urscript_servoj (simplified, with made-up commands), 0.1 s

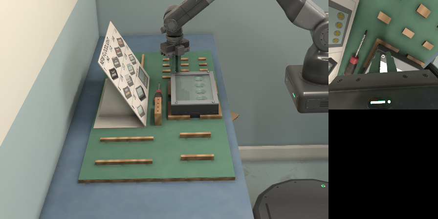R joints 7 54 76 0 50 49, 611 -137 86, 0 0 -100, -83 -56 0, 14. Torso joints 526. Base. Camera 618 1711 932, 2 -87 -49, -100 -1 -3
servoj([0.1272, 0.9384, 1.3294, -0.0023, 0.8710, 0.8557])
rq_move(223)
set_torso([0.526])
set_base([0.000, 0.000, 0.0000])

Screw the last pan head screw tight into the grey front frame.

servoj([0.1279, 0.9381, 1.3287, -0.0010, 0.8723, 0.3426])
